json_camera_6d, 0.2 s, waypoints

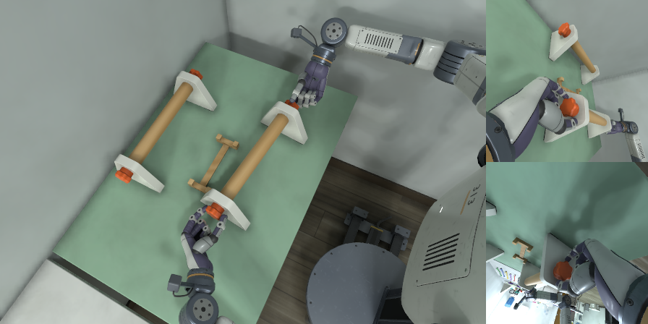R 140 -160 918, -53 78 -34, 7 44 90, 29, tips 15 16 124, 16 76 126, 7 44 65, -10 41 57, -22 41 53. L -72 128 789, 54 -77 34, 75 26 -61, 29, tips 14 -17 124, 15 -78 126, 7 -44 64, -10 -41 58, -22 -41 51. Base. Camera 1653, -5 -43 -90
{"right": {"position": [0.140, -0.160, 0.918], "rotation": [-0.845, -0.450, 0.288, 0.073, 0.438, 0.896], "gripper": 0.029, "thumb": [0.015, 0.016, 0.124], "index": [0.016, 0.076, 0.126], "middle": [0.007, 0.044, 0.065], "ring": [-0.010, 0.041, 0.057], "little": [-0.022, 0.041, 0.053]}, "left": {"position": [-0.072, 0.128, 0.789], "rotation": [-0.383, -0.579, -0.720, 0.752, 0.256, -0.607], "gripper": 0.029, "thumb": [0.014, -0.017, 0.124], "index": [0.015, -0.078, 0.126], "middle": [0.007, -0.044, 0.064], "ring": [-0.010, -0.041, 0.058], "little": [-0.022, -0.041, 0.051]}, "base": [0.000, 0.000, 0.000]}

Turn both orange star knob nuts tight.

{"right": {"position": [0.140, -0.161, 0.917], "rotation": [-0.786, -0.600, -0.150, -0.320, 0.187, 0.929], "gripper": 0.033, "thumb": [0.015, 0.013, 0.124], "index": [0.015, 0.078, 0.125], "middle": [0.007, 0.044, 0.071], "ring": [-0.010, 0.041, 0.062], "little": [-0.021, 0.040, 0.057]}, "left": {"position": [-0.073, 0.129, 0.790], "rotation": [-0.672, -0.634, -0.382, 0.510, -0.022, -0.860], "gripper": 0.031, "thumb": [0.015, -0.015, 0.124], "index": [0.015, -0.079, 0.125], "middle": [0.007, -0.043, 0.071], "ring": [-0.010, -0.040, 0.062], "little": [-0.021, -0.040, 0.056]}, "base": [0.000, 0.000, 0.000]}
